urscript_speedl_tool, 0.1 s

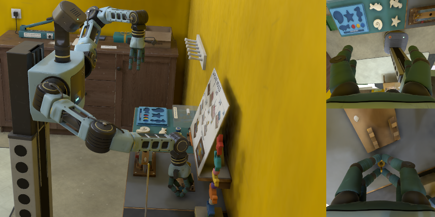R 135 989 1463, 14 99 1, 93 -13 -35, 0, tips 18 -4 130, 19 9 130, -19 8 130, -19 -5 130. L -85 640 1997, 0 100 0, -12 0 -99, 112, tips 19 66 131, 19 -66 131, -19 -66 131, -19 66 131. Base. Camera 1011, 3 40 92, 100 -6 0

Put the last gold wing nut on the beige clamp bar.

speedl(in_tool([0.006, -0.012, -0.173, 0.01, 0.01, -0.09]), a=5) # right
rq_move(255) # right
set_thumb([0.000, 0.000, 0.000]) # right
set_index([0.000, 0.000, 0.000]) # right
set_middle([0.000, 0.000, 0.000]) # right
set_ring([0.000, 0.000, 0.000]) # right
speedl(in_tool([0.000, 0.000, 0.000, 0.00, 0.00, 0.00]), a=5) # left
rq_move(0) # left
set_thumb([0.000, 0.000, 0.000]) # left
set_index([0.000, 0.000, 0.000]) # left
set_middle([0.000, 0.000, 0.000]) # left
set_ring([0.000, 0.000, 0.000]) # left
set_base([0.000, 0.000, 0.00])
